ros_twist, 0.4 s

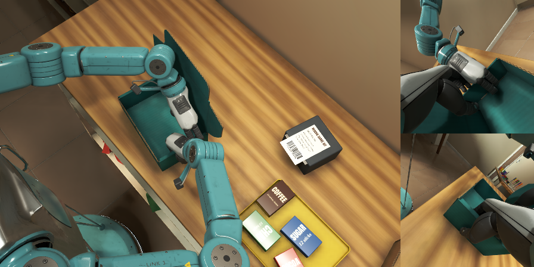R 463 -111 806, 0 0 -100, 13 99 0, 3, tips 16 41 122, 19 59 124, 4 59 124. L 521 -92 871, 10 -7 -99, 25 97 -4, 40, tips 15 -19 125, 21 -75 125, 4 -74 125. Base. Camera 217 -461 1858, 29 31 -90, 71 -71 -2

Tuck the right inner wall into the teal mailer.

right_twist: {linear: {x: 0.000, y: 0.000, z: 0.000}, angular: {x: 0.00, y: 0.00, z: 0.00}}
right_gripper: {position: 0.000}
right_thumb: {thumb_x: 0.000, thumb_y: 0.000, thumb_z: 0.000}
right_index: {index_x: 0.000, index_y: 0.000, index_z: 0.000}
right_middle: {middle_x: 0.000, middle_y: 0.000, middle_z: 0.000}
left_twist: {linear: {x: 0.001, y: 0.007, z: -0.026}, angular: {x: 0.00, y: 0.00, z: 0.00}}
left_gripper: {position: 0.041}
left_thumb: {thumb_x: 0.000, thumb_y: 0.000, thumb_z: 0.000}
left_index: {index_x: 0.000, index_y: 0.003, index_z: 0.001}
left_middle: {middle_x: 0.000, middle_y: 0.000, middle_z: 0.000}
cmd_vel: {linear: {x: 0.000, y: 0.000}, angular: {z: 0.000}}
